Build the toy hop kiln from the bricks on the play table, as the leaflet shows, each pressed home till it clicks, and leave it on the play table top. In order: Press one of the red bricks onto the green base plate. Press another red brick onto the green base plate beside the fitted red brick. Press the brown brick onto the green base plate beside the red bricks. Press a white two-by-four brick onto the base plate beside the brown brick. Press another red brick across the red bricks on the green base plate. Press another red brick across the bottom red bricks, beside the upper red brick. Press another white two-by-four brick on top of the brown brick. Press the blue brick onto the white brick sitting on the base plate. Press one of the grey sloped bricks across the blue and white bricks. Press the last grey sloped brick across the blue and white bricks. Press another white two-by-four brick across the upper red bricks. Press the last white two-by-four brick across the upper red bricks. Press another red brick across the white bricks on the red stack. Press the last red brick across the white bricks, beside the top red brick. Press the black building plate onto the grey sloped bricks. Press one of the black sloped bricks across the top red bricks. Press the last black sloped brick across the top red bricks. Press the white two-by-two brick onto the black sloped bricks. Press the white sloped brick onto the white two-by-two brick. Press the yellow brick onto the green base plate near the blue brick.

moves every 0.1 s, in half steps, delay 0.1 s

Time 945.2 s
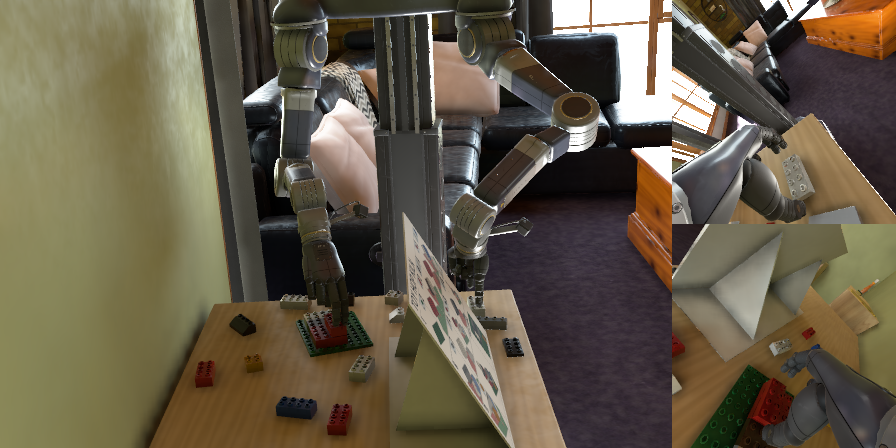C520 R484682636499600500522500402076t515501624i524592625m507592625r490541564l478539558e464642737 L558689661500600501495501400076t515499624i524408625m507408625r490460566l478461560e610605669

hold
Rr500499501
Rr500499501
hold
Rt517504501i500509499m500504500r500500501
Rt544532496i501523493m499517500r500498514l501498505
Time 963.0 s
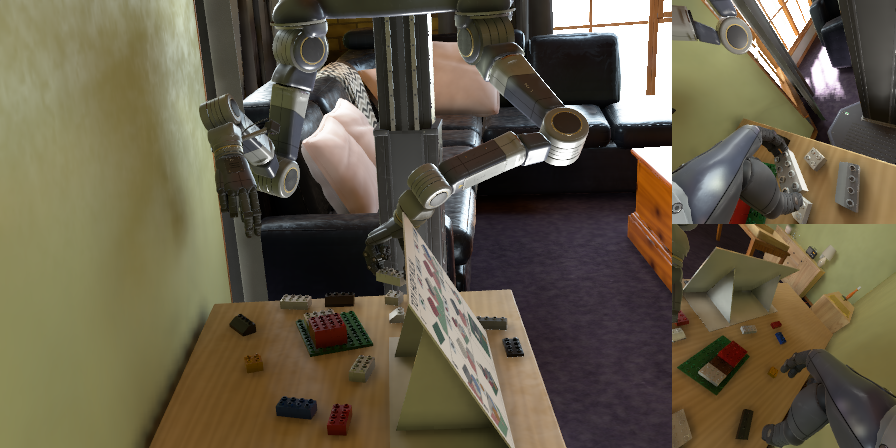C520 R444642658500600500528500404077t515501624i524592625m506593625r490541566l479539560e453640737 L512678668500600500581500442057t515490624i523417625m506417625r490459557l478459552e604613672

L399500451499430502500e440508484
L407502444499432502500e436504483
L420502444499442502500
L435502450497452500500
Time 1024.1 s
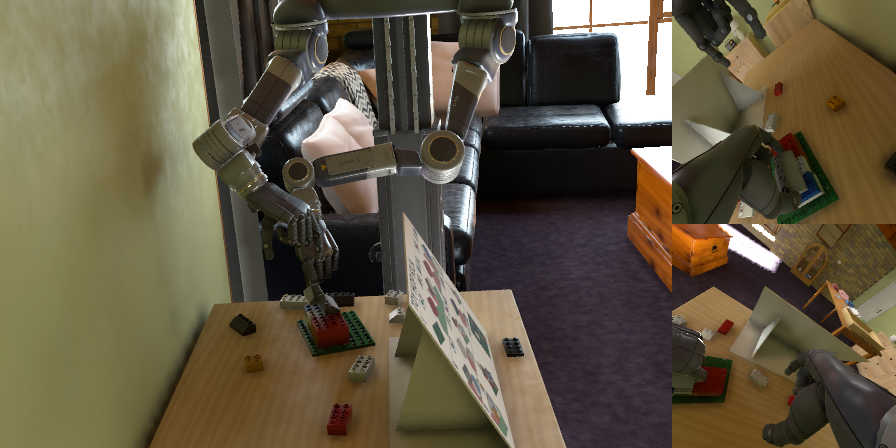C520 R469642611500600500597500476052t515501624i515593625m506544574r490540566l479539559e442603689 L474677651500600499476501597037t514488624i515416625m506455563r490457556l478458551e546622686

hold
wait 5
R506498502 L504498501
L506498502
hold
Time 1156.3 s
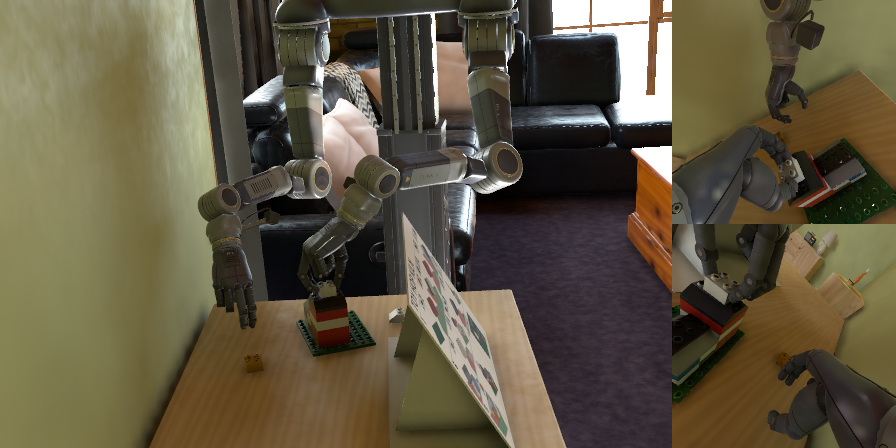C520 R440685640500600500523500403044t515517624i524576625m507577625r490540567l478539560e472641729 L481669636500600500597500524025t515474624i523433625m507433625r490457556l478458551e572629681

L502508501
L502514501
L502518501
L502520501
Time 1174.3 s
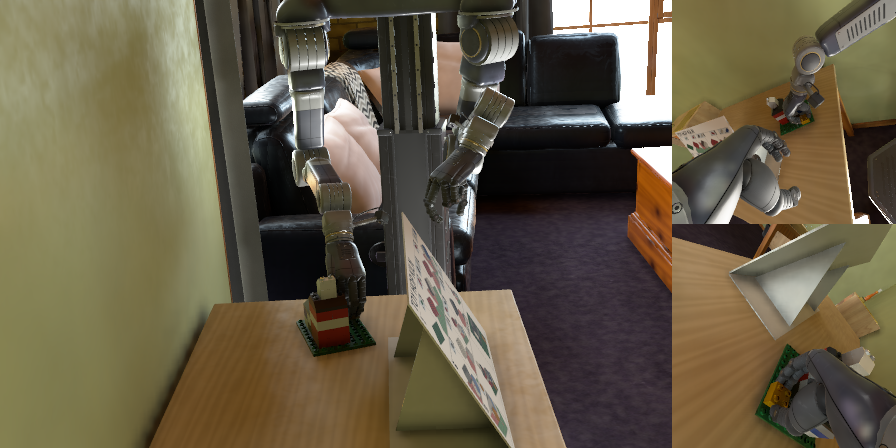C520 R492693660488599497526500403026t515526624i524566625m506566625r490542556l478542551e473642762 L547650675500600500587500550044t515483624i524424625m506424625r490460566l479461560e565638749

R500508503
R500512503
R499516502500500500500
R499518502
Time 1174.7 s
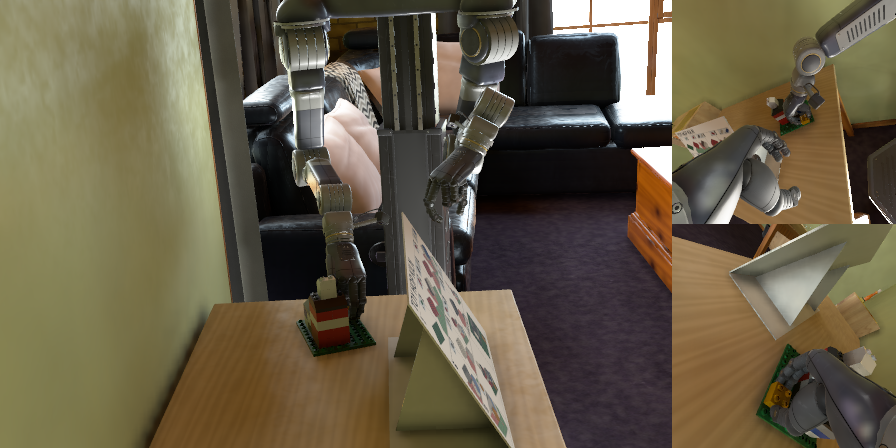C520 R492694660488599497526500403025t515525624i523566625m506566625r490542556l478542551e473642761 L547650675500600500587500550044t515483624i524424625m506424625r490460566l479461560e565638749

R500516503
R500516503m499486494r500501500
hold
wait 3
R499510502t502518495i499492498m500493498
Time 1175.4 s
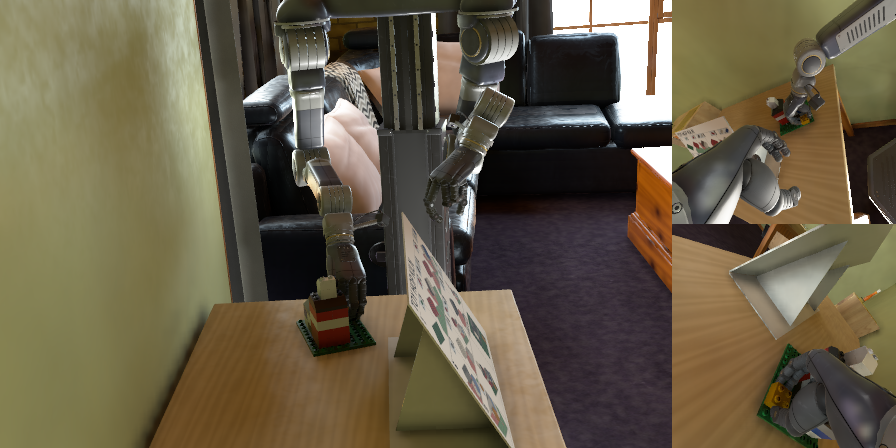C520 R492694659488599496525499403025t514525624i523565625m505565624r490543556l478542551e473642761 L547650675500600500587500550044t515483624i524424625m506424625r490460566l479461560e565638749

R499504502t500501500i500499500m500499500
R499502502t500499500i500501500m500501500
R500500503t500498500i500503500m500503500
R499498504t500497500i500504500m500504500
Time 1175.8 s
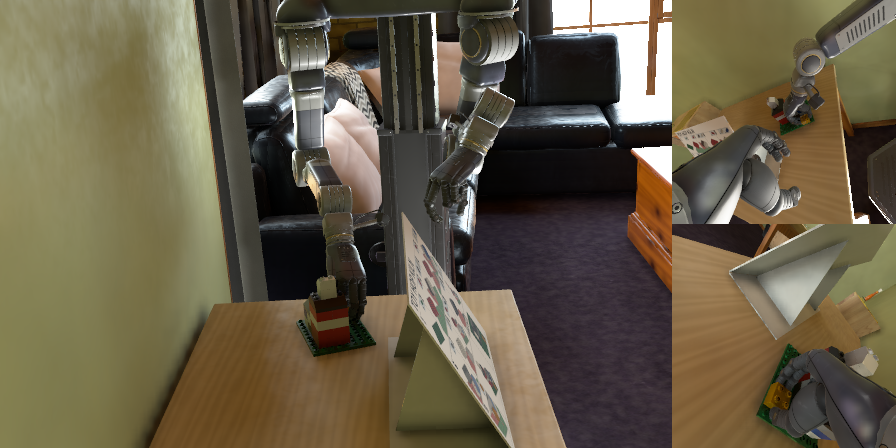C520 R492694659488599497526500403029t514522624i523567625m505567625r490543556l478542551e473642761 L547650675500600500587500550044t515483624i524424625m506424625r490460566l479461560e565638749

R500496503t500493500i500508500m500508500r500499502l500499501
R502490501t501494500i500509500r500500504l500500503
R506480502t501497500i500505500m501505500r500499503l500499504
R525458503501500496500t501500500r500498506
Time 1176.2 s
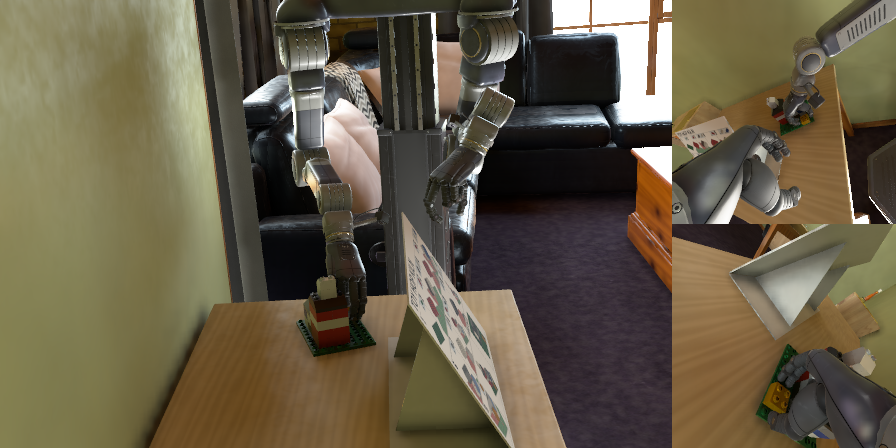C520 R493693660488599497526500403044t515516624i523576625m505575625r490542559l478541553e473642762 L547650675500600500587500550044t515483624i524424625m506424625r490460566l479461560e565638749

R545436505501500491500l501497504
R563426508504500488500r500499505l501498503
R569430510505500486500r500500502l501499503
R551450507502500490500r500500502
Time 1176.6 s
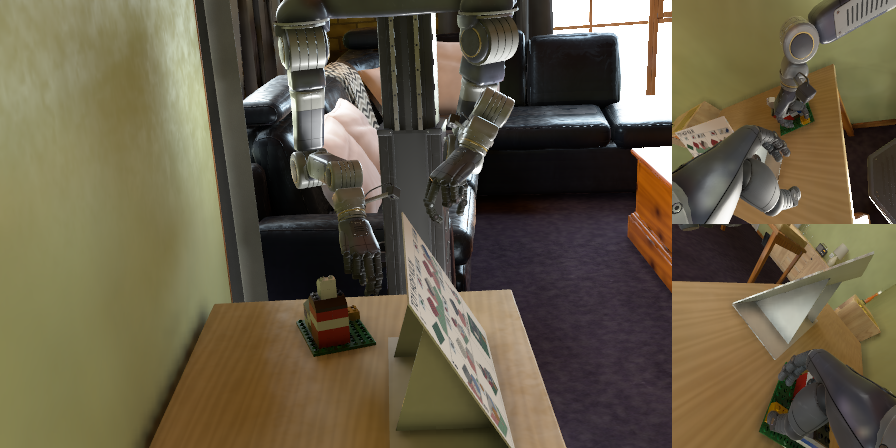C520 R504679661496600499526500403044t515517624i523576625m506576625r490540565l478539558e473643759 L547650675500600500587500550044t515483624i524424625m506424625r490460566l479461560e565638749

R530474506502500494500r500500501
R512490504
hold
hold
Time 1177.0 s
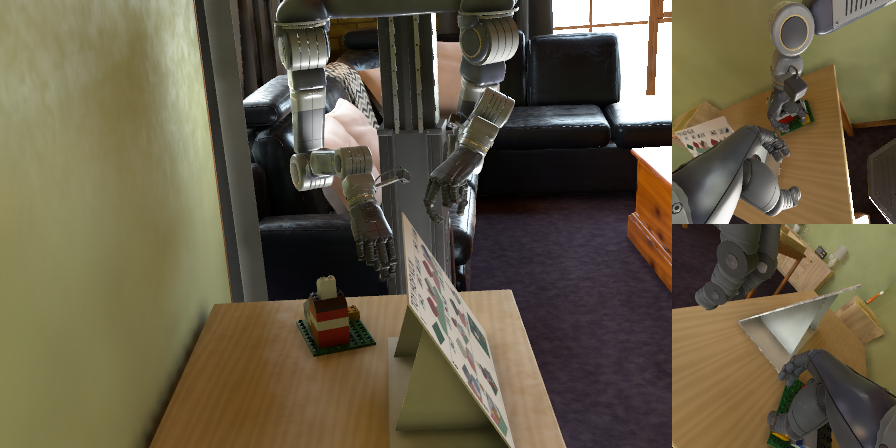C520 R510674661500600500525500403044t515517624i523576625m506576625r490540566l479539559e474643756 L547650675500600500587500550044t515483624i524424625m506424625r490460566l479461560e565638749

hold
hold
hold
hold
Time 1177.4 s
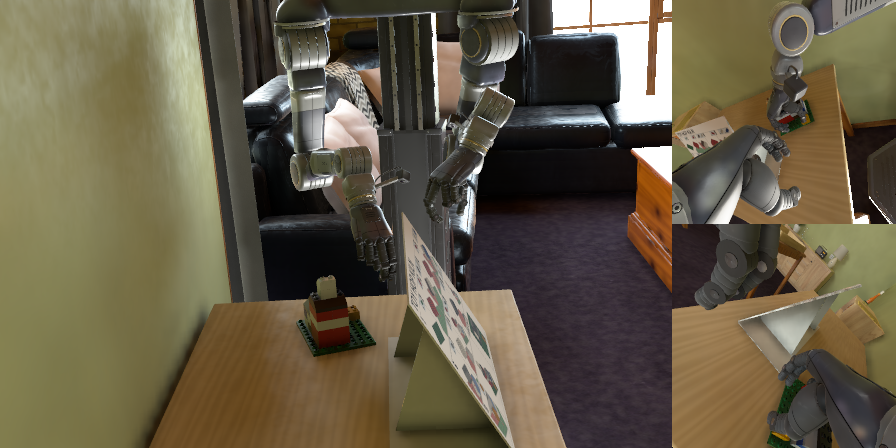C520 R510674661500600500526500403044t515517624i523576625m506576625r490540566l479539559e474643756 L547650675500600500587500550044t515483624i524424625m506424625r490460566l479461560e565638749

hold
hold
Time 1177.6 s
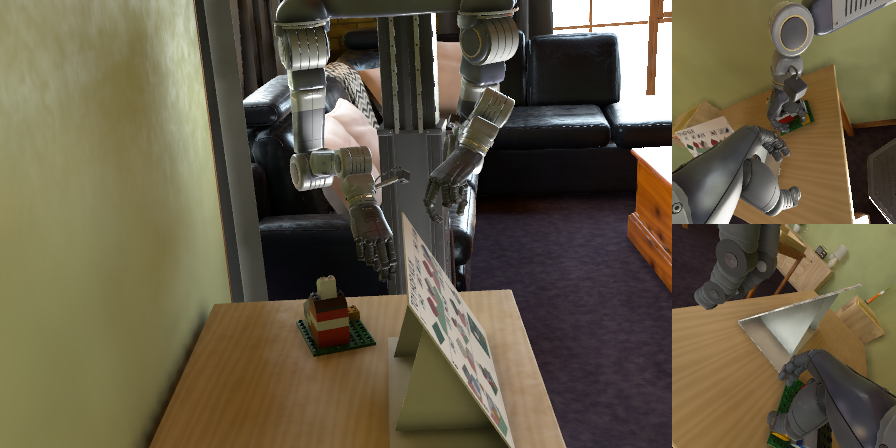C520 R510674661500600500526500403044t515517624i523576625m506576625r490540566l479539559e474643756 L547650675500600500587500550044t515483624i524424625m506424625r490460566l479461560e565638749

R502498501
done
